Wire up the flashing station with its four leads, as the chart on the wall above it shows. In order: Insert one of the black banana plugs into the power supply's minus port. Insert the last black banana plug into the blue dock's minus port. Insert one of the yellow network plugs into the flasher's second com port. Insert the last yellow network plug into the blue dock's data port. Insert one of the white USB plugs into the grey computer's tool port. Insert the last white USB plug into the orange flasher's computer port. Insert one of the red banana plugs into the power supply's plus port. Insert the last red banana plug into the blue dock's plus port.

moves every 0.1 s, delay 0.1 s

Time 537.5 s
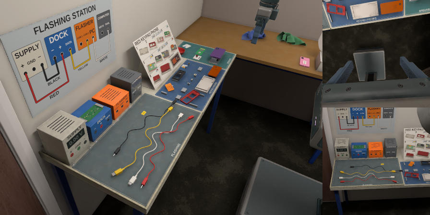C540 R607597486500600501550499586110e650487428

hold
B501500503
B505500510
B510500520
B515500532
B519501542
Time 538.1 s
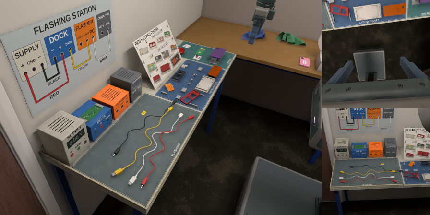C540 R600597483500600501546499589110e645487428

R499500499 B524501551
B528502558
B531502564
B534502571
B536503575
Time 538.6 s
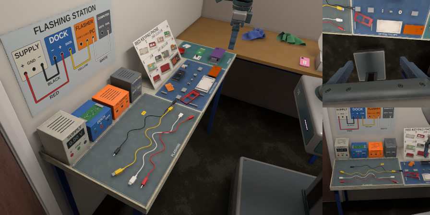C540 R571597467500600501526499597110e627487423

B538503580
B540503583
R500500499 B541503583
B541503584
B540503584
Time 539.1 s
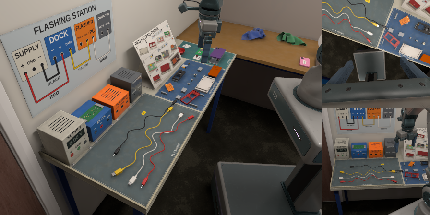C540 R537597436500600501496499600110e604487411

B538503581
B536503577
B534503571
B532503564
B529502557
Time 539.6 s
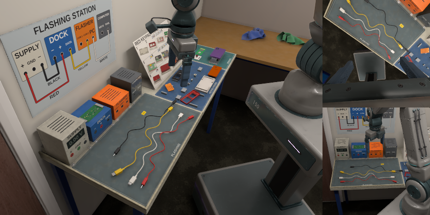C540 R514597397500600501467499594110e587487394

B524502548
R500499501 B520502539
B515501532
R500500501 B511501521
B506501512
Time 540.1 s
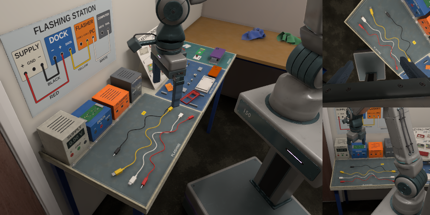C540 R508597380500600501456499590110e580487384

R501500502
hold
hold
hold
hold
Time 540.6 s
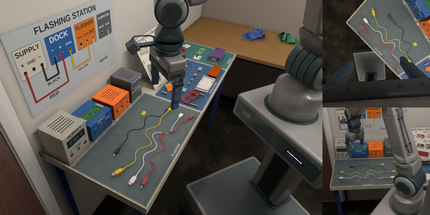C540 R508597380500600501456499590110e580487384

R495508501499497501460 B500500500
R488517503498494502460
R479528505496490503460
R474535506495487505460
R471541507495486506465
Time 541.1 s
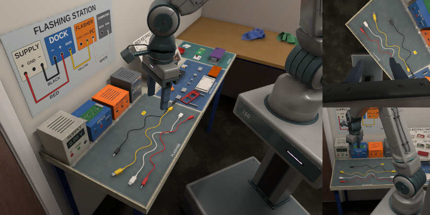C540 R500607381496600496444501583031e570492384

R469543506494485506500
R468544506494484506500
R467544507494483507500
R468545507494483507500
R468545507493484506500
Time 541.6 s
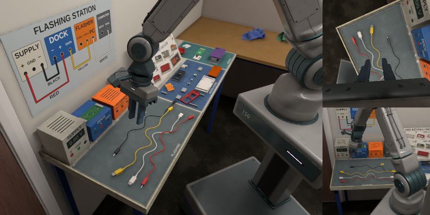C540 R484630384489598483423502563026e547506394

R468544506493484506500
R470543506494485506500
R477542504496488505500
R484539503497492504500
R492531501498496503500
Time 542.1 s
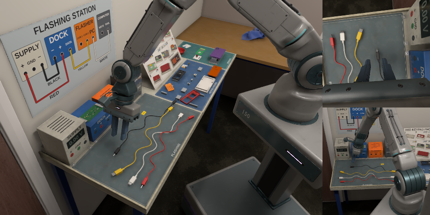C540 R471653387487595472410501543026e531527409

R497522501
R499511500
R499504500500500500500
hold
R501500500
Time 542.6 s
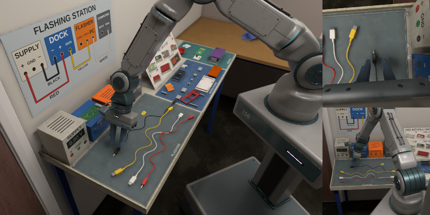C540 R470659387486595470409500542026e529532411

hold
R501502499500499500500
R502504498
R503505498500499500500
R503505499
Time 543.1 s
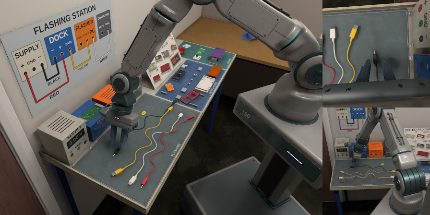C540 R471660386487595470409500541026e528533412

R501505500
R500505500
R500506500
R500506500
R500506500
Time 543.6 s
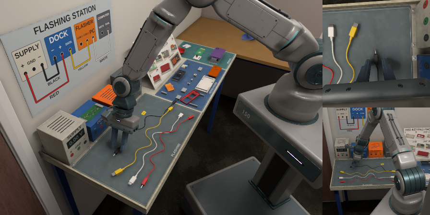C540 R471663386487595470409500541026e527535412

R500506500
R500506500
R500505500
R500505499
R500500500
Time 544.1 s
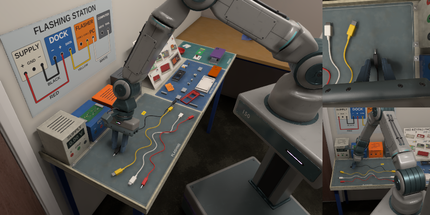C540 R471665386486595470409500541026e527537413

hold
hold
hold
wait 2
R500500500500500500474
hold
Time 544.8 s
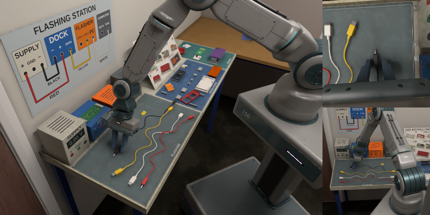C540 R471665386487595470409500541025e527537413

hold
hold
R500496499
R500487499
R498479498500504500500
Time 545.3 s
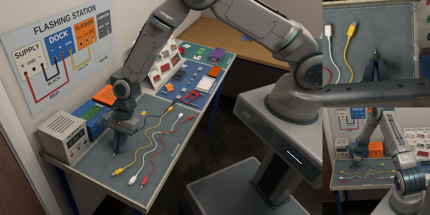C540 R471662386486595470409500541009e528535412

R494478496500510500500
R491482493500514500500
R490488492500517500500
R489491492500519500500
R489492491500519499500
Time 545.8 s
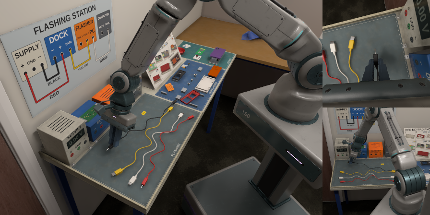C540 R467655383479594474422500563009e530528405

R489492491500519500500
R490492491501519500500
R490493492501519500500
R489493492500519500500
R490493493500519500500
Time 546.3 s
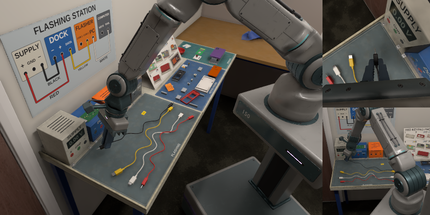C540 R461651378472595483448500585009e531526391

R491494495500519500500
R492496496500519500500
R493498499500519500500
R494498501501519500500
R495499503501519500500
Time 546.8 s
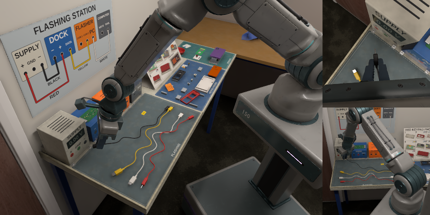C540 R457648377468594493480500598009e533526376

R496501505500519500500
R497502507500519500500
R497502507500519500500
R497501506501519500500
R497502506501519500500
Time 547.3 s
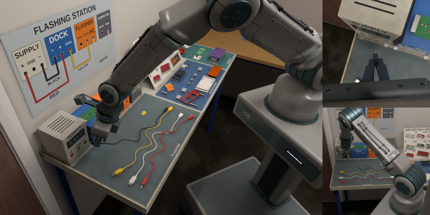C540 R455649380468594505515500599009e534531363

R496501506500519500500
R496505506500518500500e501518477
R495511507500516500500e498523480
R495517506500512500500
R495518505500506501500
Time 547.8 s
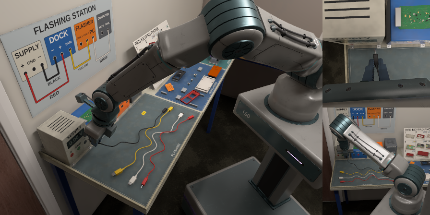C540 R453653383470594514543500590009e534541353

R496515503500502501500
hold
R500502500
hold
hold
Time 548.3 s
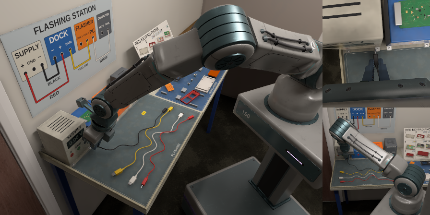C540 R452657384470594515545500590009e532544354

hold
R499500499
R498499498
R497498497
R496498498
R495499500
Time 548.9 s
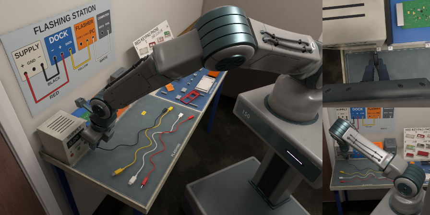C540 R450656382470594515544500590009e532545353

R495499503
R495499504
R494500503
R493500503
R491500504
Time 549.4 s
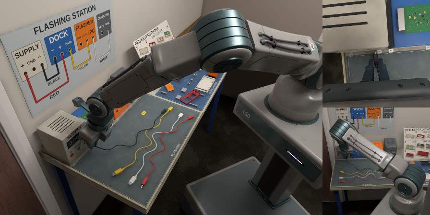C540 R449656384471595515545500589009e532546354

R490500505
R490500505500500501500
R488500505
R486501507
R485501508
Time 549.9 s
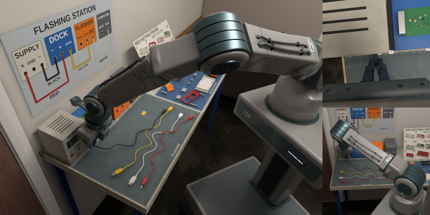C540 R448656384473595514545499589009e531548355

R483501509
R484501508
R482501509
R498503501500500500500 B500500500
R498503501500500500500
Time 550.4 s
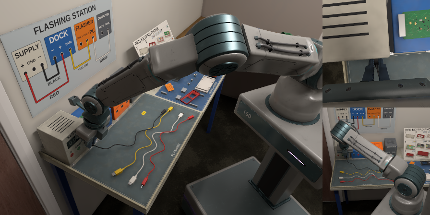C540 R447656384473595514545499589009e530548355

hold
hold
R497503501
hold
hold
R498502500
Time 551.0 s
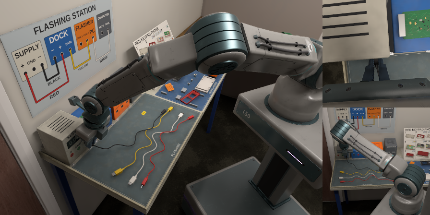C540 R447656384473595514545499589009e530548355

R500502499
R501502499
hold
hold
hold
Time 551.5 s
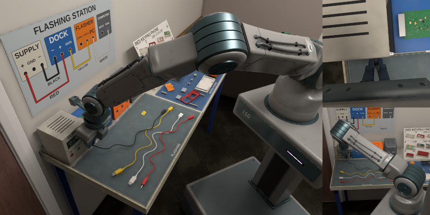C540 R447656384473595514545499589009e530548355

R500502499499500499513
hold
R500501500
R501500501500500500500
R501499501
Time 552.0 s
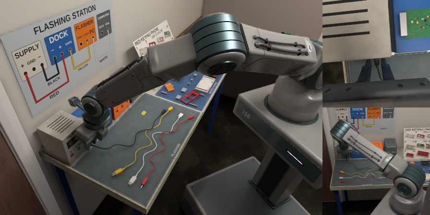C540 R447657384473595514545500589022e530548355

R503491499
R508481498500502500500
R520475500499507499500
R530475504499512498500
R536480508498516497500
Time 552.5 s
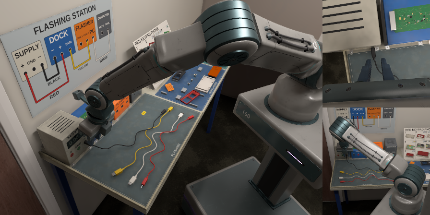C540 R455648384476596515553500585022e536539352

R538486510498518497497
R537492514498520497500
R534495517498520498500e510491492
R529499521498520499500
R526502523499520499500
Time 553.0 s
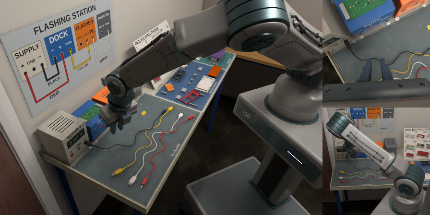C540 R474644394485597518581501559019e542531349

R524503526499520499500
R523504526499520499500
R522504527500520500500
R522505527500520500500
R522505526499520499500
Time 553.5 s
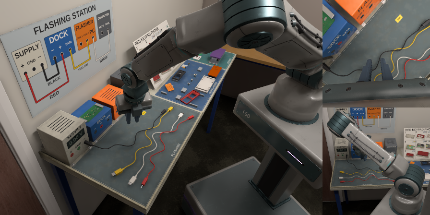C540 R486646408493598521597501526019e540531351

R522505526499520499500
R522505527499520500500
R522505526499520500500
R522505526499520500500e492507508
R522505526500520499500
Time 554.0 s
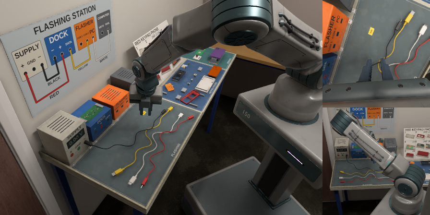C540 R497648421501598520599501490019e537533356

R522504526500520499500
R522505526499520500500
R522505526499519500500
R522506525499519500500
R519512523500518500500
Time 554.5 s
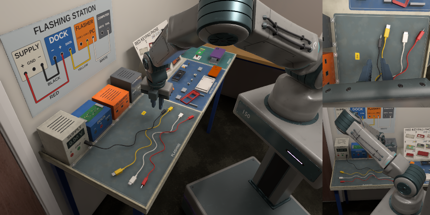C540 R508651435508598517590501456019e532536363

R516520519500515500500
R510523511500509500500
R504520504
R501512500
R500504500
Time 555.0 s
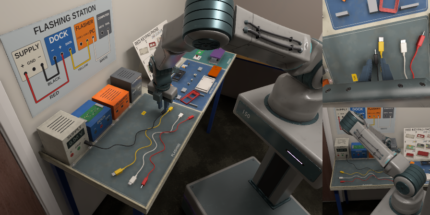C540 R511660439509598516584501446019e527542369

hold
R500500500
R500500500500500499497
R500501500
R500502500500501499500
R500504501
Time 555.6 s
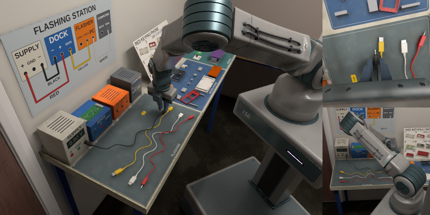C540 R511661439510598516584500446016e526543369

R500505501
R499506500
R499506500
R498505501
R497504502
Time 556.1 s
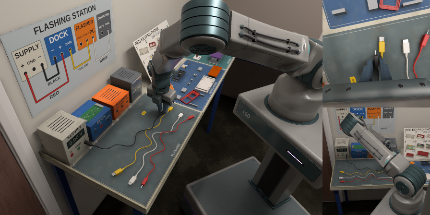C540 R511663439511598516584500446016e525546370

R496503503
R498504502e498507500
R500500500e500499500
R500499500
hold
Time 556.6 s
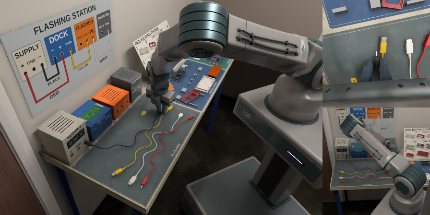C540 R510664440511598516584499446016e525546370

hold
hold
hold
R500500501500500500497
R499499501
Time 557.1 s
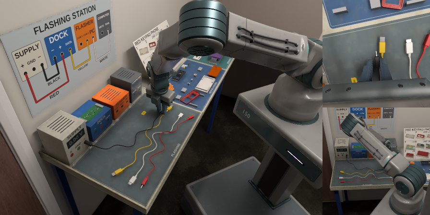C540 R510664440511598516584500446014e525546370

R498498502
R497498502
R496499503
R495500503
R496502502
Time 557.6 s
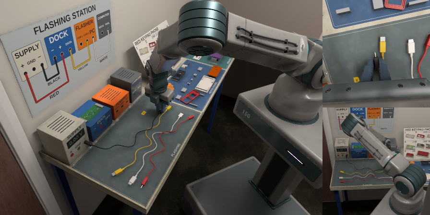C540 R508663441511598516584499446013e525547371

R499505501
R500506500
R500506500
R500500500
hold
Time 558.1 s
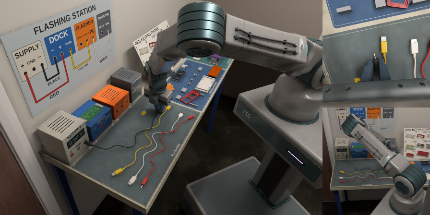C540 R508665441511598516584500446013e524548372

hold
hold
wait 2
R500500500500500500503
hold
R500499500
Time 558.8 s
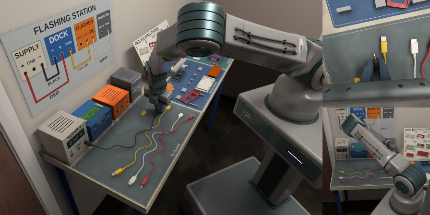C540 R508665441511598516584500446016e524548371

R497500497
R496499494
R497500495
R499500498
hold
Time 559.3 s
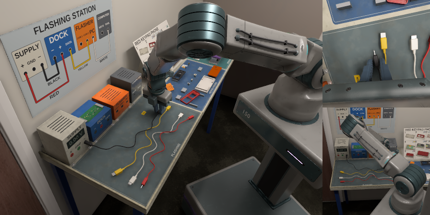C540 R507665440511598516584500446016e524548370

R500500500500500500484
R500500500
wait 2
R500499500
R499491499500499500500
R499481498500498500500
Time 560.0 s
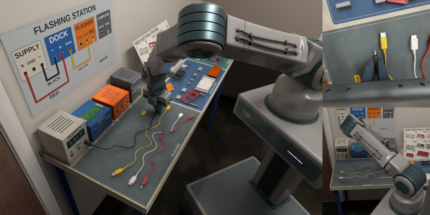C540 R507664440511598516584500446009e525547370

R496476493500493500500
R492478487500487500500
R488483482500483500500
R488487480500481500500
R488489479500480500500
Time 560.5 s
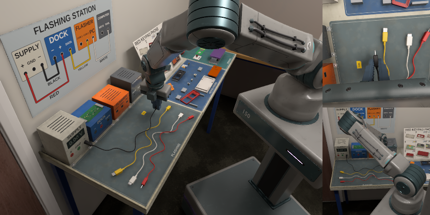C540 R503654434507598518593500463009e530538364

R487489479500480500500
R488489478500480500500e511489487
R487489479500481500500
R487489479500481500500
R487490479500480500500
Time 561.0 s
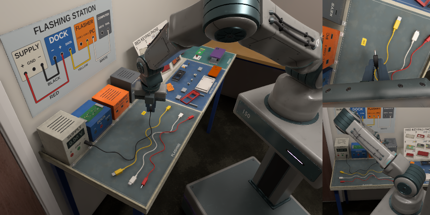C540 R497648423501598519600500498009e536531359

R486491479500480500500
R484492480500480500500
R482495481500480500500
R480498481499481500500
R478500483499481500500
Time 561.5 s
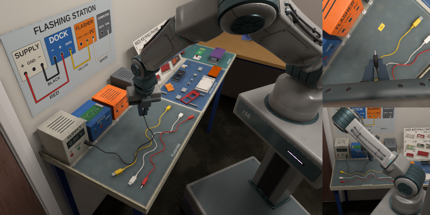C540 R489644412494598518594499534009e540527357

R476502483500480501500
R474503484500480501500
R473504484500480501500
R473505484500480500500
R472505484500481501500
